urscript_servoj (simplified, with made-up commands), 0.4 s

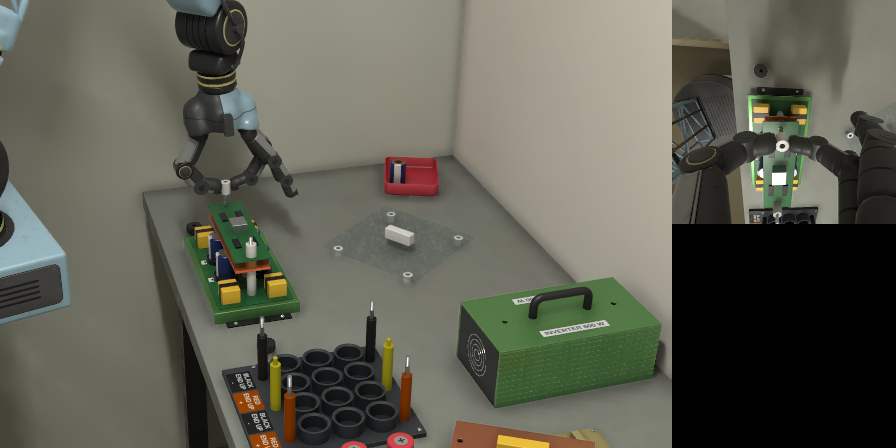R joints -9 21 10 132 -12 25 42, 521 139 119, 6 -1 -100, 97 -23 6, 11, tips 0 -20 158, 30 96 176, 0 14 159, -30 97 176. Torso joints 541. Base. Camera -179 -1329 922, 46 75 -47, 86 -52 2
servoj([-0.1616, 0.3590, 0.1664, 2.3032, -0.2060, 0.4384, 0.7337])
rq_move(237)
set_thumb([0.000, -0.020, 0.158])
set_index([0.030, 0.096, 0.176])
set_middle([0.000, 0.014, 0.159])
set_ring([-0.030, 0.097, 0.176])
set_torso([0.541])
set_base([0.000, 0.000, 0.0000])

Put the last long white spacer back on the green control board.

servoj([-0.1713, 0.3805, 0.1557, 2.3071, -0.2169, 0.4130, 0.7443])
rq_move(255)
set_thumb([0.000, -0.015, 0.154])
set_middle([0.000, 0.004, 0.154])
set_base([0.000, 0.000, -0.0002])
